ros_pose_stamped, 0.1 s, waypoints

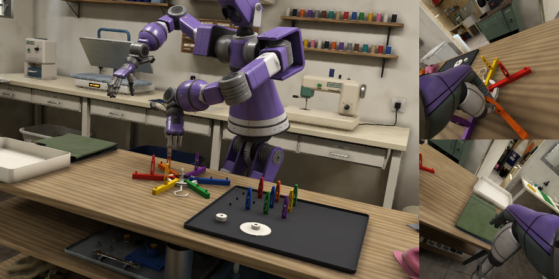R 371 -389 222, 0 0 -100, 95 30 0, 96, tips 15 -12 123, 21 106 124, 4 106 125, -13 107 122. L 430 85 78, 5 4 -100, -47 -88 -6, 0, tips 14 -38 123, 17 -58 125, 7 -44 65, -10 -37 60. Base. Camera 1321 1367 489, -63 -75 -22, -78 62 9
right_pose: {position: {x: 0.3709, y: -0.3894, z: 0.2220}, orientation: {x: 0.593, y: 0.805, z: -0.001, w: 0.001}}
right_gripper: {position: 0.0960}
right_thumb: {thumb_x: 0.0150, thumb_y: -0.0120, thumb_z: 0.1231}
right_index: {index_x: 0.0211, index_y: 0.1056, index_z: 0.1242}
right_middle: {middle_x: 0.0040, middle_y: 0.1063, middle_z: 0.1253}
right_ring: {ring_x: -0.0125, ring_y: 0.1067, ring_z: 0.1216}
left_pose: {position: {x: 0.4301, y: 0.0851, z: 0.0777}, orientation: {x: -0.970, y: 0.241, z: -0.020, w: 0.027}}
left_gripper: {position: 0.0000}
left_thumb: {thumb_x: 0.0143, thumb_y: -0.0384, thumb_z: 0.1235}
left_index: {index_x: 0.0168, index_y: -0.0584, index_z: 0.1252}
left_middle: {middle_x: 0.0068, middle_y: -0.0435, middle_z: 0.0648}
left_ring: {ring_x: -0.0100, ring_y: -0.0367, ring_z: 0.0602}
base: {forward: 0.0000, left: 0.0000, turn_left: 0.000}

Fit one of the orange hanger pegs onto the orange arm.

right_pose: {position: {x: 0.3704, y: -0.3886, z: 0.2220}, orientation: {x: 0.593, y: 0.805, z: -0.002, w: 0.001}}
left_pose: {position: {x: 0.4300, y: 0.0851, z: 0.0728}, orientation: {x: -0.970, y: 0.242, z: -0.019, w: 0.028}}
left_thumb: {thumb_x: 0.0145, thumb_y: -0.0372, thumb_z: 0.1235}
left_index: {index_x: 0.0174, index_y: -0.0593, index_z: 0.1254}
left_middle: {middle_x: 0.0068, middle_y: -0.0435, middle_z: 0.0646}
left_ring: {ring_x: -0.0101, ring_y: -0.0375, ring_z: 0.0594}
base: {forward: 0.0002, left: -0.0006, turn_left: 0.000}
